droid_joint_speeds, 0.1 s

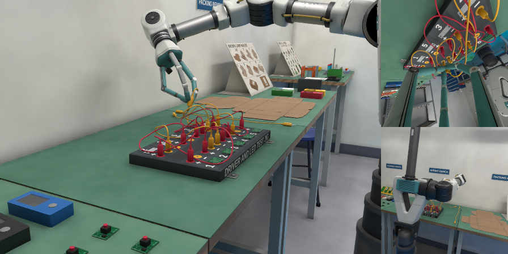R joints 109 14 -125 55 -21 93 21, 551 53 929, -60 38 -71, -80 -23 55, 2, tips 0 -3 197, 9 3 199, -9 3 198. Torso joints 253. Base. Camera 107 947 1102, 42 -87 -25, -90 -44 1

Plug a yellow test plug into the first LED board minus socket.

[-0.03, -0.14, 0.01, -0.02, 0.15, -0.13, 0.79, 1.00, 0.000, 0.018, -0.002, 0.010, -0.015, 0.004, -0.005, -0.013, 0.000, 0.000, 0.000, 0.000, 0.00]
